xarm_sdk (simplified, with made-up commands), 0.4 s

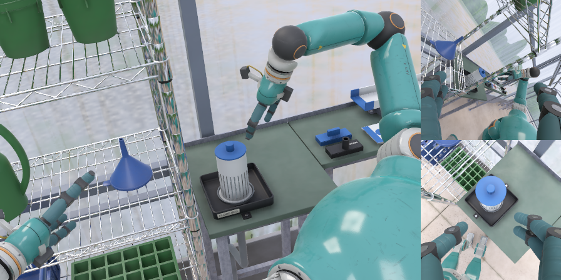R 413 -128 252, 36 10 -93, 30 -96 1, 69, tips 0 -44 145, 12 43 146, -12 42 147. L 432 348 331, 33 -94 -10, -51 -27 81, 126, tips 0 75 145, 12 -74 147, -12 -74 147. Base. Camera -234 573 858, 64 -54 -55, -70 -70 -12
right.set_servo_cartesian([413.3, -127.7, 252.4, 179.4, -22.3, 17.4])
right.set_gripper_position(467)
right.move_thumb(0.0, -43.8, 145.5)
right.move_index(11.5, 42.7, 146.4)
right.move_middle(-11.5, 42.4, 146.6)
left.set_servo_cartesian([431.8, 347.9, 330.9, 97.0, -35.0, 15.6])
left.set_gripper_position(850)
left.move_thumb(0.0, 75.1, 145.4)
left.move_index(11.5, -74.1, 146.5)
left.move_middle(-11.5, -74.1, 146.5)
base.move(0.0, 0.0, 0.0)

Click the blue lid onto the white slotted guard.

finish()
